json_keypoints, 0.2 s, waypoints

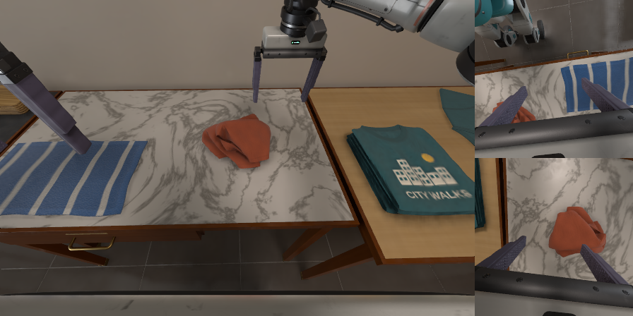R 603 -121 385, 6 0 -100, -2 100 0, 128. L 337 314 474, -1 -1 -100, -1 100 -1, 128. Base. Head 0 52. Camera 145 0 685, 62 0 -79, 0 -100 0
{"right": {"points": [595.9, -121.2, 504.8, 604.7, -195.2, 385.2, 601.7, -47.3, 384.9]}, "left": {"points": [337.7, 315.4, 594.1, 335.7, 387.9, 473.3, 337.8, 240.3, 474.9]}, "base": [0.0, 0.0, 0.000], "head": [0.000, 0.906]}

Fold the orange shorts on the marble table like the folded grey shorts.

{"right": {"points": [633.4, -92.4, 493.0, 644.1, -166.4, 373.4, 641.2, -18.4, 373.3]}, "left": {"points": [337.0, 315.1, 593.9, 335.0, 387.5, 473.1, 338.0, 239.9, 474.8]}, "head": [0.000, 0.903]}
